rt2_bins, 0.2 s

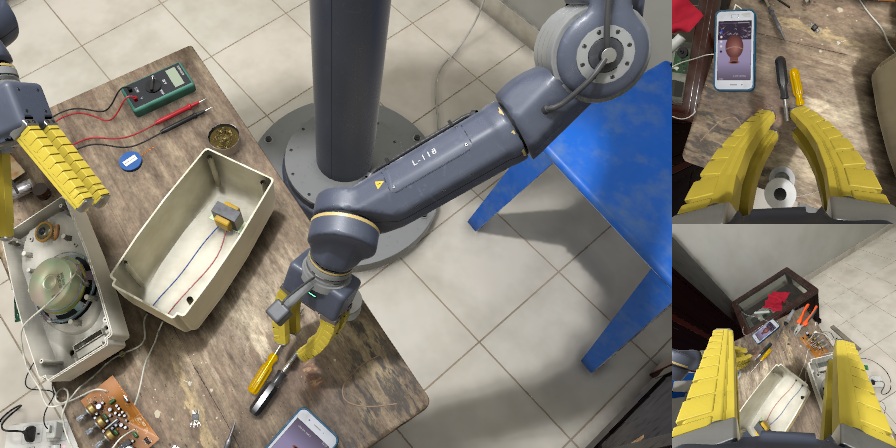R 606 -261 346, 74 45 -50, 28 -88 -38, 110. L 617 17 67, 45 -22 -87, -44 -90 0, 18. Camera 844 107 946, -44 -7 -89, -16 99 1

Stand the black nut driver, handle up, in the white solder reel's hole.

0 128 128 128 128 128 128 0 129 127 126 128 128 128 217
